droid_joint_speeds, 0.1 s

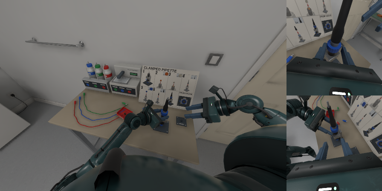R joints -49 58 43 131 -81 56 -43, 339 -308 219, 49 59 -64, 78 -63 1, 42. L joints 23 -2 -52 91 42 -43 153, 407 -218 144, 26 -88 -39, -96 -28 -1, 46. Torso joints 485. Base. Camera 110 -20 599, 71 -18 -68, -25 -97 0

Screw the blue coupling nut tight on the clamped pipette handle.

[0.00, 0.00, 0.01, 0.00, 0.00, 0.00, 0.00, 0.62, 0.05, -0.13, -0.02, -0.19, -0.02, 0.05, -0.03, 0.58, -0.001, 0.000, 0.000, 0.00]
